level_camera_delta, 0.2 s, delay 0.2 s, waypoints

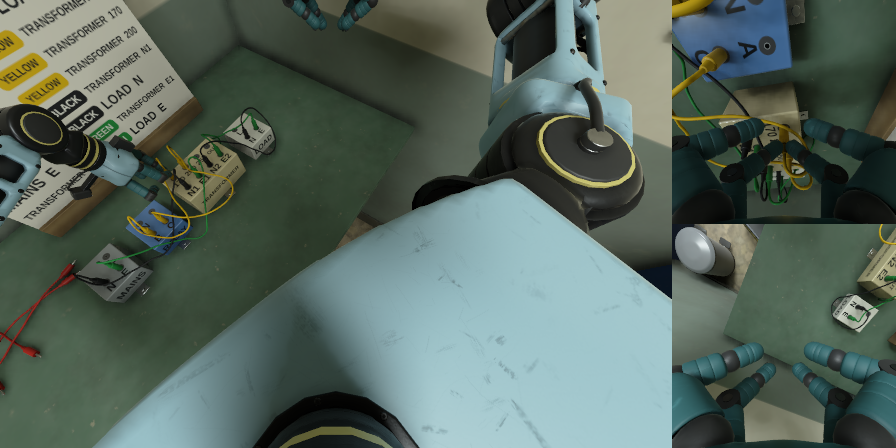R -8 268 468, 0 100 0, -100 0 5, 33, tips 19 -24 109, 19 24 109, -19 17 131, -19 -17 131. L -400 491 315, 19 95 26, -74 -4 67, 32, tips 19 24 109, 19 -24 109, -19 -8 128, -19 9 129. Base. Head -40 68. Camera 592, 0 93 38, 100 0 0

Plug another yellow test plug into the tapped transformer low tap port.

R499501502500501500500i500500500m500500500r500500500 L501511501499500500499t500500500i500500500m500508497r498491497 B500499499 E498498
